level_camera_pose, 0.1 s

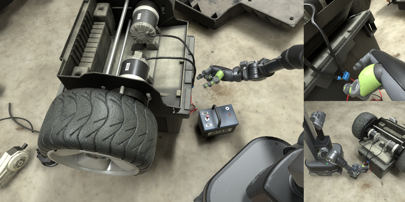R 131 874 555, -84 26 -47, -40 28 87, 26, tips 16 22 113, 17 79 113, 7 50 70, -12 46 63, -26 44 58. Camera 1119, -9 88 47, 99 10 0
R533719389416526453460528587026t500500500i500500500m500500500r500500500l500500500

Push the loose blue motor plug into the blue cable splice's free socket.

R535717388411527463473535590026
